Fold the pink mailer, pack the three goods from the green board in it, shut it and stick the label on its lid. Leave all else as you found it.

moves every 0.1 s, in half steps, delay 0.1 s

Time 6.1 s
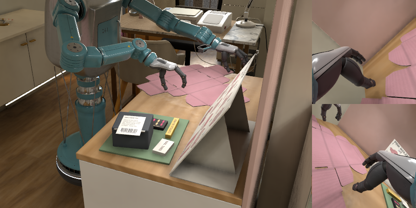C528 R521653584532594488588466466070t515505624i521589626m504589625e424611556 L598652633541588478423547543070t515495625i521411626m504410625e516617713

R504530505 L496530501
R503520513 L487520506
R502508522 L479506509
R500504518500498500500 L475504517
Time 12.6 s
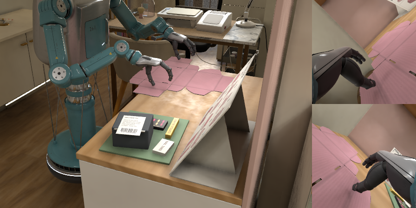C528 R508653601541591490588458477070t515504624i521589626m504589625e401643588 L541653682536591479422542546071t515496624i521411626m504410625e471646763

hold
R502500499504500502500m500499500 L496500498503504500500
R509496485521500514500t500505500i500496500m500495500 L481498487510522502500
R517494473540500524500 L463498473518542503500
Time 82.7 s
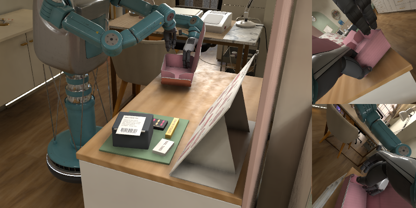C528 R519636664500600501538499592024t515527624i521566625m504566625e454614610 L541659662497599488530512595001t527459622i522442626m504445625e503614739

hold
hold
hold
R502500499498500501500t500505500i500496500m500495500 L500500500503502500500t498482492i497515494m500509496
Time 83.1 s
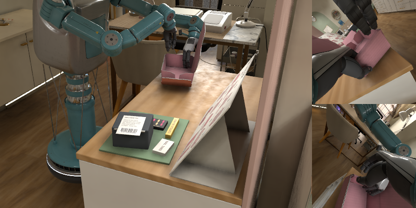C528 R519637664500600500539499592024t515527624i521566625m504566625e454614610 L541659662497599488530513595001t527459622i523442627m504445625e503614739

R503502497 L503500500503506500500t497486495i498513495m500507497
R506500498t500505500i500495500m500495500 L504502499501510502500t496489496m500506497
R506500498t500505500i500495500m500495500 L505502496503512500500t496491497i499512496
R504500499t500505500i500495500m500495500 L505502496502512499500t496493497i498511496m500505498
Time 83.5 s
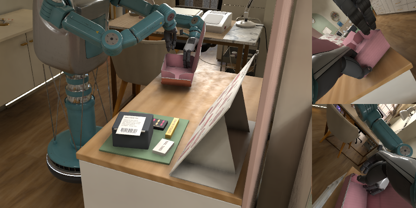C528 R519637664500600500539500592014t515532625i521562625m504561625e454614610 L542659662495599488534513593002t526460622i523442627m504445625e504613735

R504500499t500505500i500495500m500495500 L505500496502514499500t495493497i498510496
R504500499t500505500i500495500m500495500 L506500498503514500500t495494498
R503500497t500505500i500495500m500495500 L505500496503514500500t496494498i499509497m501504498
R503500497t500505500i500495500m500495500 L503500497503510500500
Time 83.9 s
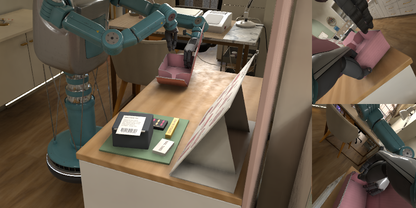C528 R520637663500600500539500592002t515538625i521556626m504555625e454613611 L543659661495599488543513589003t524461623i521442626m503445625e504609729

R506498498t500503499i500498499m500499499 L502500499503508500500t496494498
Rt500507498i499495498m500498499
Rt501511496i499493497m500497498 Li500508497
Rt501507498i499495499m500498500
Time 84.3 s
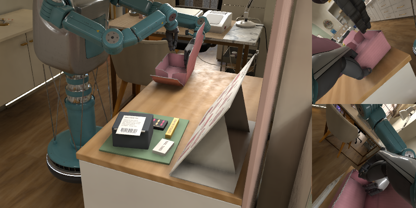C528 R521637663500600500539500592000t515542624i521553625m504552625e455613611 L544659661494599489547513587003t524462623i521443626m504445625e504607726

Rt501503499i500497499m500499500
Ri500497499
hold
R499500498
R497500500
Rt500503499i500498499
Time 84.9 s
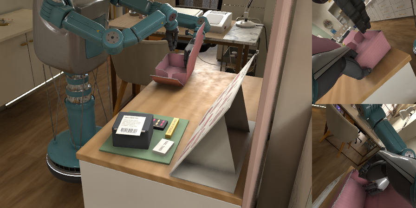C528 R521637663500600500539500592000t515542624i521552625m504551625e455613611 L544659661494599489547513587003t524462623i522442626m504445625e504608726

hold
hold
R504508505500494500500 Lt496496499i499507498m500503499
R508516509500490500500t501503499i499497499 Lt495497499i499506498
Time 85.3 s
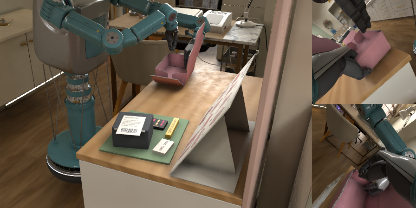C528 R521637663500600500537500593000t515542624i522552625m504551625e455613611 L544659661494599489547512588003t524462623i522442626m504445625e504608726

R510520512500488500500e508488509 Lt495498500
R509520511500490500500e507486505 Lm500502499
R505518506500494500500e504490502 Lt497498499
R503516503e500496497 Li500504499
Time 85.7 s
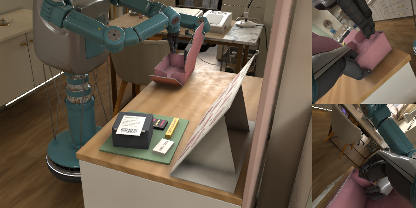C528 R523641665500600500531500595000t515542624i521552625m504551625e456610613 L544659661494599489547512587005t521464624i521443626m504445625e504607726

R500516500e498500494
R500514500e498500494 Lt498497499
R500514500
R500514500
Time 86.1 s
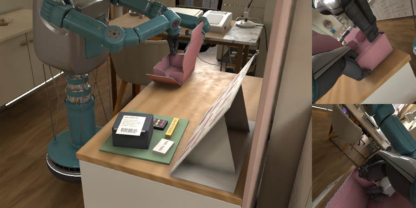C528 R523644665500600500531500595000t515542624i521552625m504550624e456610612 L543659661494599490547512587005t520465623i521444626m504445625e504607725

R499518498i500498500 Lt498496499
R499522498
Rt500503499
R500518500
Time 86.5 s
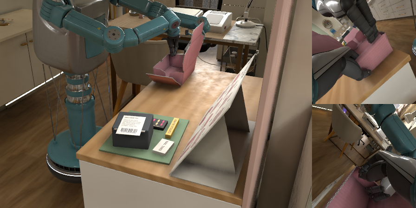C528 R523645665501600501531499595000t515541624i521550625m505547623e456611612 L543659661494599490547512587006t519465624i521444626m504445625e504607725

hold
Ri500501499
hold
R499520498i500501500
R499524498
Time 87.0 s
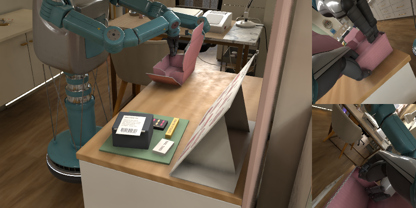C528 R523645665501600501531499595000t515540625i521550624m505547622e456611612 L543659661494599489547512587006t519465624i521444626m504445625e504607725

R500528500
R500530500
R499534498
R499536498
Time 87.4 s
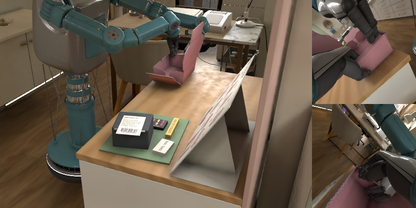C528 R523645666502600501530498595000t515540625i521549624m505545621e455612612 L543659661494599489547512587006t519465624i521444626m504445625e504607725

Ri501502501
R499536496497500505500t500505498m499506504
hold
Rt500505498
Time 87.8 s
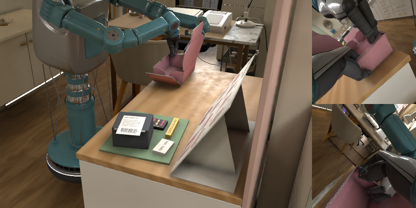C528 R523646666502600502530498595000t515539625i521549624m505544621e455612612 L543659661494599489547512587006t519466624i521444626m504445625e504607725

hold
R500538497
R500540497
R499542496
R499546496
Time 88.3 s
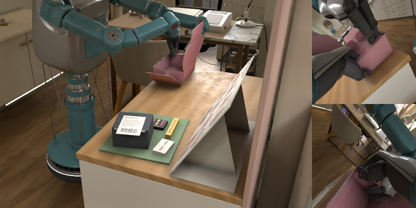C528 R523646666503600502530497595000t515539624i521549624m505543620e455612612 L543659661494599489547512587006t519466624i521444626m504445625e504607725

R499548496
R499550496i500503501
R498550494
Rm499508505
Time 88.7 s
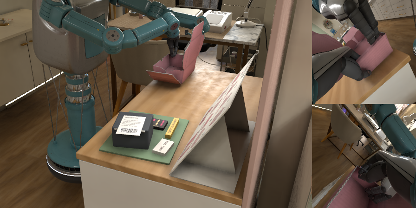C528 R523646666504600502530497595000t515539624i521548624m505543620e455612612 L543659661494599489547512587006t519466624i521445626m504446625e504607725

hold
Rt500505499
hold
R498542491t500505498
R498536491
R499528493 Li500502499
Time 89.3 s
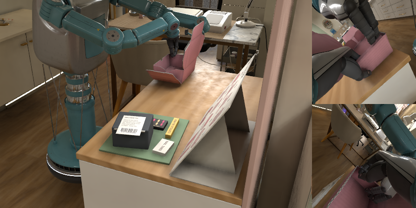C528 R523646666503600502530497595000t515539624i521549624m504544620e455612612 L543659661494599489547512587006t519466624i521445626m504446625e504607725

R499518496
R502506499495504507500t500504499
R504492505497508505500 L503500500
R508478509498510504500e510476500
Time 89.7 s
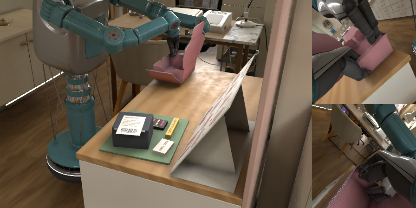C528 R523645666501600500533500595000t515541624i521552625m504548624e456611612 L544659661494599490547512587006t519466624i521445625m504446625e504607726

R507468512498508501500m500503501e510468497
R504478507500506500500e506478495
hold
R502500499
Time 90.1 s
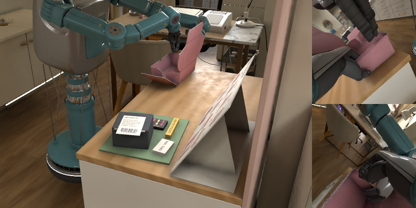C528 R524640668500600500537500593000t515541623i521552625m504551625e457607611 L544659661494599490547512587006t518466624i521445625m504445625e504607726

Rt501503499i500499499
hold
R500504503500504500500i500498499
R502506506500510500500
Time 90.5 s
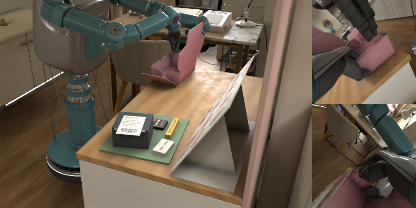C528 R525641668500600500538500593000t515542623i522552625m504551625e457607611 L544659661494599490547512587006t518466624i521445625m504445625e504607726

R505508506500514500500
R504506505500512500500t501503500
R503508503
R501510502500502500500m500499500
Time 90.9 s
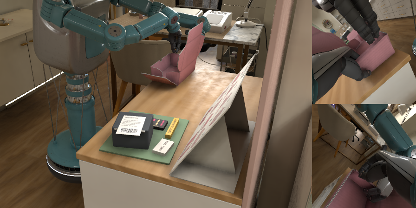C528 R525642669500600500545500589000t515542624i522552625m504551625e457608611 L544659661494599490547512587006t518466624i521445625m504445625e504607726

R500512500
R500514500
R499516498
R499520498i499498500
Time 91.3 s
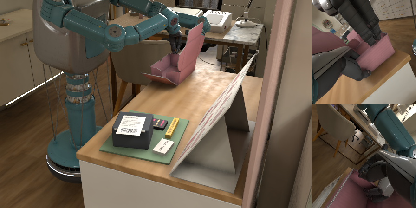C528 R525643669501600500545499589000t515542624i522551625m504549624e457609612 L543659661494599490547512587006t518466624i521445625m504445625e504607725

R499526498
R499530496
R499532496m500502501
Ri500501500
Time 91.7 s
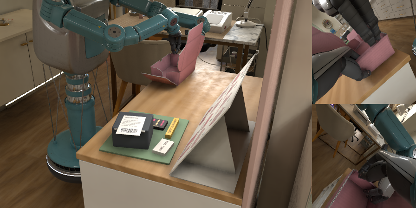C528 R526643670501600502545498589000t514540625i521549624m504548623e456609612 L543659661494599490547512587006t518466624i521445625m503445625e504607725

Rt501504498
hold
Ri500502501
Rt501504499
R499534493
R499536493i501503501
R499538493t500504499
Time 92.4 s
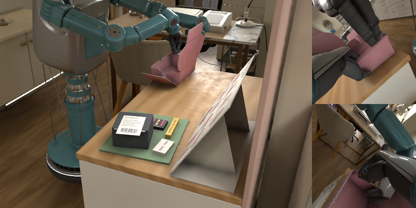C528 R526643670501600502545498589000t514539624i521549624m504547623e457609612 L543659661494599490547512587006t517466624i521445625m503445625e504607725

R498540491
R496542493
R496544493t501505498i500502501
Rt501506498
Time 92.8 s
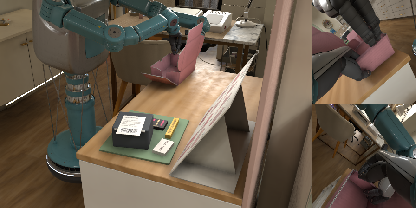C528 R526644670501600502545497589000t514539624i521548623m504547622e456610612 L543659661494599490547512587006t517466624i521445625m503445625e504607725

hold
hold
Rt501507498i500502501
R498546491
R498548491
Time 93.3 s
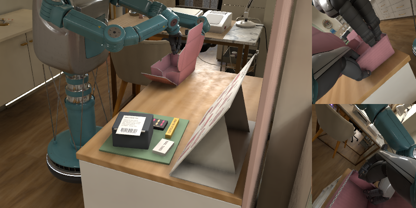C528 R526644670501600502545497589000t514539624i521548623m504546622e456610612 L543659661494599490547512587006t517466624i521445625m503445625e504607725

R497548490i500501502
R497550490t502508499
R497552490
Ri500503501
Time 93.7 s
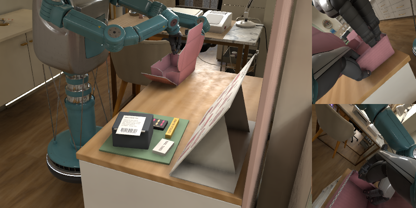C528 R526644671502600502545497589000t514538625i521546623m504548623e456610612 L543659661494599490547512587006t517466624i521445625m503445625e504607725

hold
Ri500503501
hold
R496550488
R496536485t502498500i501512504m500511504
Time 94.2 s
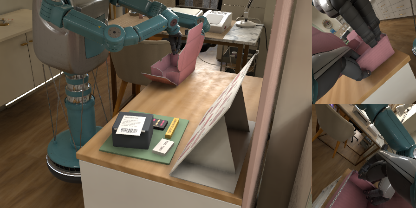C528 R526644670502600502545497589000t514539625i521546623m504549623e456610612 L543659661494599490547512587006t517466624i521445625m503445625e504607725

R495520484t501479501i501529504m499527504
R496506485t502471501i502537503m499537503
R493492485497506503500t500470499i501533502m500527500
R482470468500526500500t500482498i499521498m501516498
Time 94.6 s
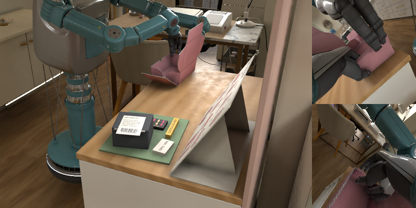C528 R525644668500600500546500589045t515518626i522576627m503579627e456610611 L544659661494599490547512587006t518466624i521445625m504445625e504608726

R468466441499550498500i499509498
R461472426500562500500i499504499
R462474425500564500500
R467480428500566500500
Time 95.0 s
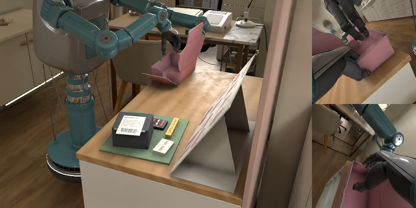C528 R517636653500600500578500562069t515505624i521589625m504589625e447612594 L544659661494599490547512587006t518466624i521445625m504445625e504607726

R473488429501566502500
R483500429501564502500
R492506429500564500500
R494510433500564500500e481504480
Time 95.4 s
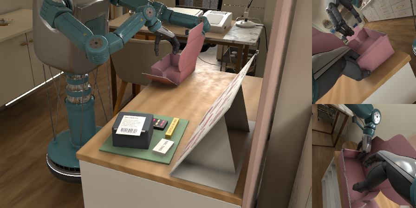C528 R513635640501600500597499524069t515505624i521589625m504589625e441614587 L544659661494599490547512587006t518466624i521445625m504445625e504607726

R494512433501564502500
R494512430500566503500
R494510433498564501500
R495508447500552500500
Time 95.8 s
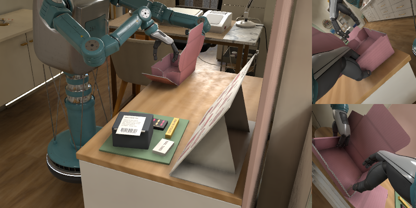C528 R511637623500600500596500471069t515505624i521589625m504589625e437616584 L544659661494599490547512587006t518466624i521445625m504445625e504607726

R497508461500536500500
R498504478498518501500
R499502493498506501500
hold
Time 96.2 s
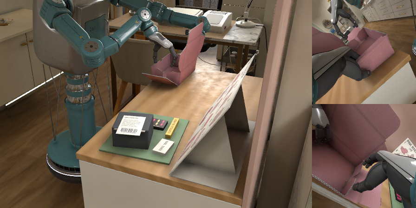C528 R511638618500600500589500455069t515505624i521589625m504589625e437616584 L544659661494599490547512587006t518466624i521445625m504445625e504607726

hold
R500508497499504498500
R499516496497510497500
R498522494497512497500
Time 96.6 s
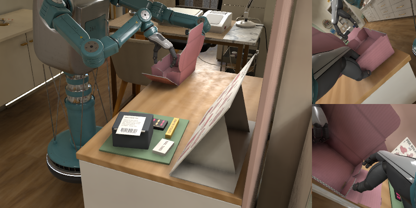C528 R511640617501600499587499452069t515505624i521589625m504589625e437617584 L544659661494599490547512587006t518466624i521445625m504445625e504607726

R498522494499512496500
R499516496
R500512497500502500500
R500510500
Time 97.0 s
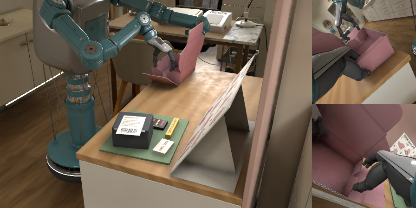C528 R511643616502600499585497447069t515505624i521589625m504589625e436619585 L544659661494599490547512587006t518466624i521445625m504445625e504607726

R500510500
hold
hold
R501508502500498503500
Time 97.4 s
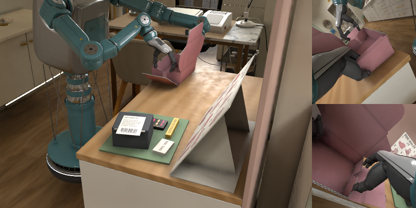C528 R511644616502600499585498447070t515504624i521589625m504589625e436619585 L543659661494599490547512587006t518466624i521445625m504445625e504607726

R501510502501498504500 L500500500499500498500
R501512502501498504500t501501500 L498500501494498487500
R500512503501498504500 L497500503490496475500
R500512503501498504500 L493498504487496472500
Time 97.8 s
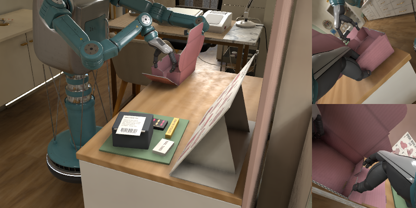C528 R511644617500600500585500448070t515505624i521589625m504589625e436619585 L543659661504599486547511588006t518466624i521445625m503445625e504612734

L493498504489496473500
Ri501499501 L494498502492498484500
L498498501
L502500499499500498500
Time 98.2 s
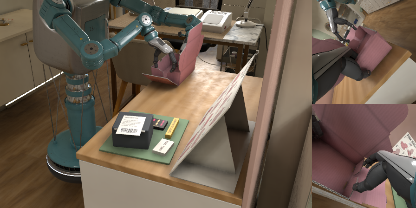C528 R511644617500600500586500448069t515505624i521589625m504589625e436619585 L542658661517597480547510588006t518466624i521445625m503444625e502616743

hold
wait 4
Ri500501500
hold
hold
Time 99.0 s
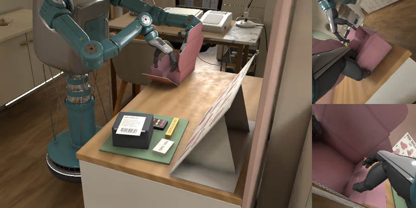C528 R511644617500600500586499448069t515505624i521589625m504589625e436619585 L543658661517597480547510588006t518466624i521445625m503445625e502617743

hold
Rt500499500
hold
hold
Ri501500500
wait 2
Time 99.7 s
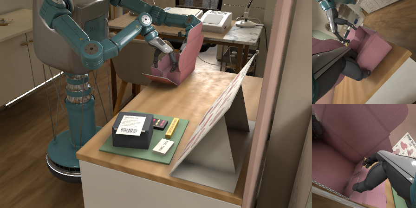C528 R511644617500600500586499448069t515505624i521589625m504589625e436619585 L543658661517596480547510588006t518466624i521445625m503445625e502617743

hold
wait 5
R497514500500498503500t500502500i500498501m500498500 L500500500495500491500
R497516500500496500500t500505500i500494500m500495500 L497500500492498484500
R497518500i500495500 L497500500491498479500e492510538
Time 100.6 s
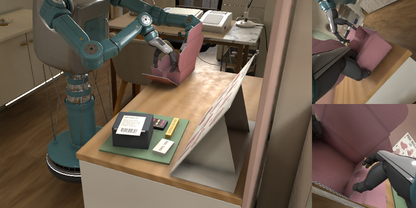C528 R511644617501600499586499449069t515505624i521589626m504588625e436619585 L543658661521595478547510588006t518466624i521445625m503445625e501618746

R499520498t501506500m500495500 L497500500491500479500
R497522500t501506500i500495500m500496500 L497500500491500479500
R497524500i500494500 L496502501491498479500
Rt501506500 L497500500489498478500
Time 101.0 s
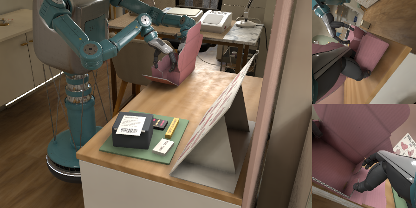C528 R511644617501600500586499450061t514508624i521585625m504582625e435619585 L542658661536589472548508587006t518466624i521445625m503445625e499620753

Rt501507500m500498500 L497500500489500478500
Rt502513500i500493500m500496500 L497502500491500479500
Rt502518499i499489499m500494499 L497502500492500481500
Rt502517499 L499500498496500488500
